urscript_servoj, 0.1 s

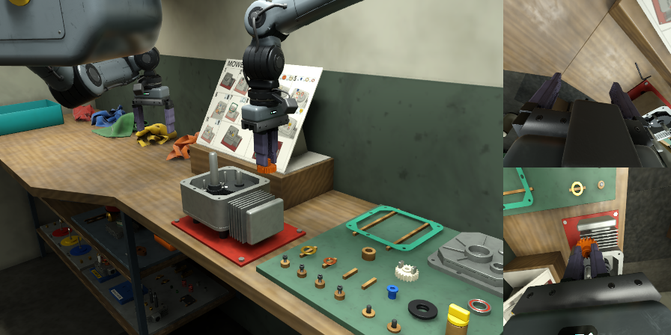R joints 85 46 -109 123 -72 -16 102, 349 -205 209, 0 0 -100, -89 45 0, 17. L joints 40 -7 25 59 -77 -111 60, 590 229 192, 0 0 -100, 0 -100 0, 94. Torso joints 656. Base. Camera -513 -499 521, 88 34 -34, 34 -94 -4
servoj([1.4801, 0.8028, -1.9108, 2.1519, -1.2584, -0.2734, 1.7879]) # right
rq_move(210) # right
servoj([0.7010, -0.1200, 0.4325, 1.0335, -1.3434, -1.9428, 1.0559]) # left
rq_move(0) # left
set_torso([0.656])
set_base([0.000, 0.000, 0.0000])

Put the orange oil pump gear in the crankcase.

servoj([1.5897, 0.6072, -1.9505, 2.1051, -1.2405, -0.1725, 1.9113]) # right
rq_move(230) # right
servoj([0.7031, -0.1283, 0.4463, 1.0398, -1.3459, -1.9568, 1.0512]) # left
set_torso([0.654])
set_base([0.000, 0.000, -0.0002])
